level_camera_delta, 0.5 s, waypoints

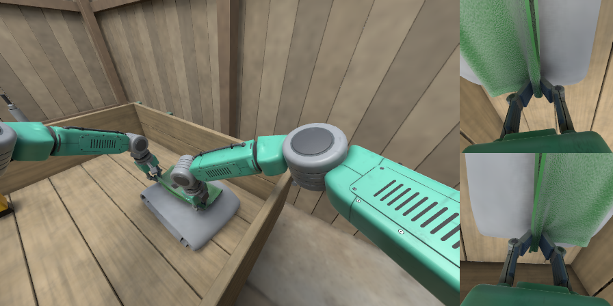R -108 524 373, 10 99 14, 54 -17 82, 6. L -345 524 529, 9 99 14, -54 17 -82, 7. Base. Camera 1213, 0 58 82, 100 0 0

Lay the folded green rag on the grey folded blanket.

R498504496497500502501 L498503496497500502501 B500500500
